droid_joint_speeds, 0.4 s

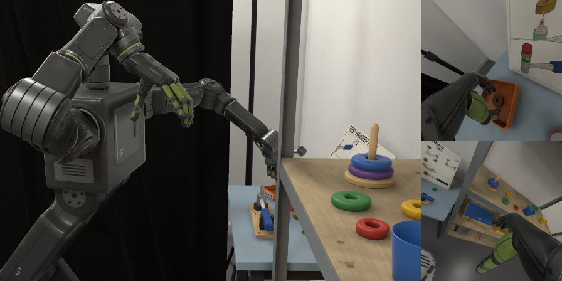R joints 133 63 -66 133 -67 109 -105, 270 -220 424, 0 0 -100, 100 -1 0, 96, tips 15 -12 123, 21 106 124, 4 106 125, -13 107 122, -28 104 102. L joints 92 62 -119 90 -124 79 -58, 476 491 34, 0 0 -100, -14 -99 0, 40, tips 15 -19 124, 24 -74 125, 7 -74 125, -10 -42 59, -22 -40 53. Torso joints 408. Base. Camera 591 -1173 636, -21 94 -25, 98 22 1

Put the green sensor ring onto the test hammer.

[0.00, 0.00, 0.00, 0.00, 0.00, 0.00, 0.00, 0.00, 0.000, 0.000, 0.000, 0.000, 0.000, 0.000, 0.000, 0.000, 0.000, 0.000, 0.000, 0.000, 0.000, 0.000, 0.000, 0.36, 0.12, 0.17, 0.24, 0.10, 0.37, -0.31, 0.58, 0.000, -0.003, 0.000, 0.000, 0.000, 0.000, 0.000, 0.000, 0.000, 0.000, 0.004, 0.015, 0.000, 0.002, 0.007, 0.000, 0.000, 0.000, 0.000]
